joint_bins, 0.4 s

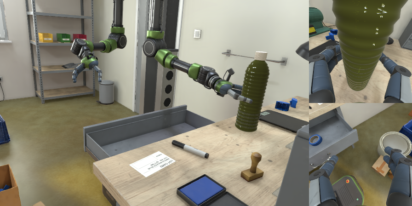R joints -22 -6 98 60 -85 33, 428 89 263, 41 65 -64, 84 -54 0, 111, tips 0 -65 146, 12 64 146, -12 64 146. L joints 101 -9 89 88 -30 5, 3 756 293, -37 91 -21, 93 37 0, 78, tips 0 48 145, 12 -47 147, -12 -47 147. Torso joints 816. Camera 889 1208 550, -60 -73 -32, -78 62 6

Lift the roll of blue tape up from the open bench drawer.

128 128 128 128 128 128 225 128 128 128 128 128 128 128 128 128 128 127 129 128 128 128 127 128 128 128 128 128 128 128 128 128 128
